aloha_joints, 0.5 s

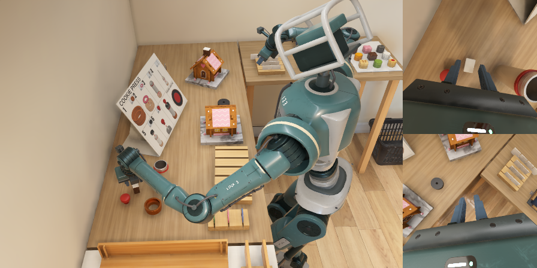R joints 81 92 -68 131 -111 87 42, 394 -420 237, 46 -26 -85, -12 -97 23, 20. L joints 47 46 -36 74 -113 81 -28, 578 352 62, 27 -24 -93, -63 -77 2, 42. Torso joints 431. Base. Camera -139 992 1092, 40 -64 -66, -86 -50 -4
[0.827, 0.798, -0.623, 1.287, -1.966, 1.421, -0.488, 0.38, 1.414, 1.608, -1.192, 2.285, -1.933, 1.519, 0.727, 0.18, 0.431, 0.000, 0.000, 0.000]

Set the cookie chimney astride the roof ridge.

[0.798, 0.770, -0.646, 1.236, -1.986, 1.364, -0.509, 0.38, 1.414, 1.608, -1.192, 2.286, -1.933, 1.519, 0.727, 0.18, 0.431, 0.000, 0.000, 0.000]
